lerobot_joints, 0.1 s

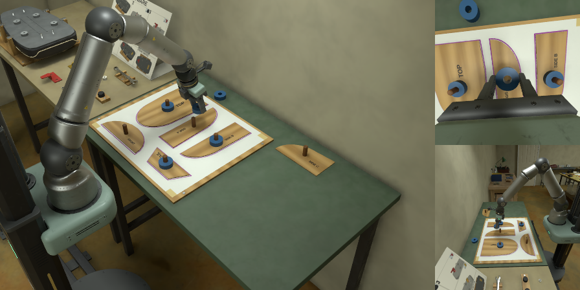R joints -10 31 -1 106 -4 29 12, 591 83 93, 25 0 -97, 1 -100 0, 48. Torso joints 509. Base. Camera -238 -1057 1119, 47 59 -65, 76 -64 -3
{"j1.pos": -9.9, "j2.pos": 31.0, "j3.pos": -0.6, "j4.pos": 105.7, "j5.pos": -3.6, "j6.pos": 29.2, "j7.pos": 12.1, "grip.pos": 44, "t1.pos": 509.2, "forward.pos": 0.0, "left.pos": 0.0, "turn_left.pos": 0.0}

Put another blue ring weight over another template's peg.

{"j1.pos": -10.8, "j2.pos": 29.2, "j3.pos": -1.0, "j4.pos": 110.8, "j5.pos": -3.9, "j6.pos": 26.2, "j7.pos": 13.0, "grip.pos": 35, "t1.pos": 509.2, "forward.pos": 0.0, "left.pos": -0.2, "turn_left.pos": 0.0}
